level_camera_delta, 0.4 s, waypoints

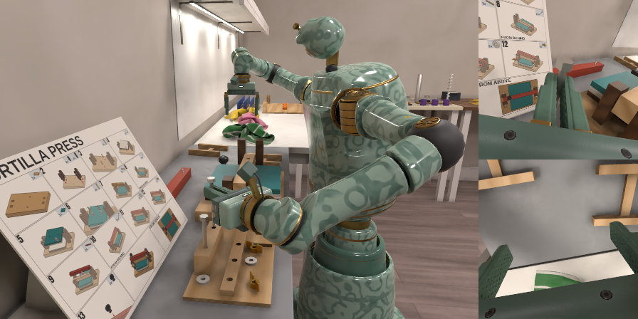R 8 216 1396, -1 100 0, -99 -1 11, 110. L -58 265 655, -66 2 75, 75 -3 66, 6. Base. Camera 397, 0 29 96, 100 1 0

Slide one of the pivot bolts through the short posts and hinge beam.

R500500500 L493486529478496453494 B500500500
